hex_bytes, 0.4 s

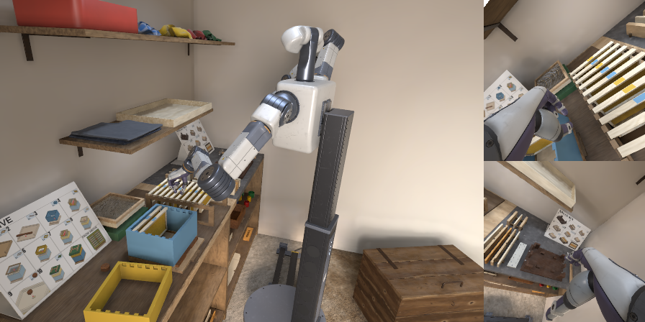R 188 373 1833, 0 100 0, -86 0 51, 96, tips 15 -12 123, 21 106 124, 4 106 125, -13 107 122, -28 104 102. L -261 637 1220, -1 100 0, 96 1 -26, 6, tips 15 -32 124, 15 -62 125, 6 -43 74, -10 -40 66, -21 -39 59. Base. Camera 835, 2 36 93, 100 -5 0

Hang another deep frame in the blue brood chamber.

800800800800800800000800800800800800800800800800800800800800800800C978988A37F27FB7FDEF6800800800800800800800800800800800800800800800800800800
